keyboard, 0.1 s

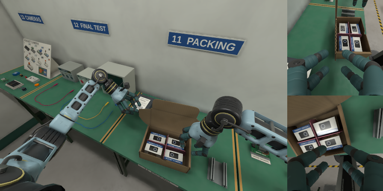R 183 465 220, -18 98 5, 80 17 -57, 31, tips 19 -23 131, 19 24 131, -19 23 131, -19 -23 131. L -43 448 401, 71 67 -24, -30 -1 -95, 24, tips 19 20 131, 19 -20 131, -19 -20 131, -19 20 131. Base. Camera 635, 0 67 74, 100 0 0

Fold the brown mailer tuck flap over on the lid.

R> d10 r13 s1 k2 e4 j4 x6 thumb 0 2 -1 index 0 -4 -1 middle 0 -4 -1 ring 0 4 -1 L> x1
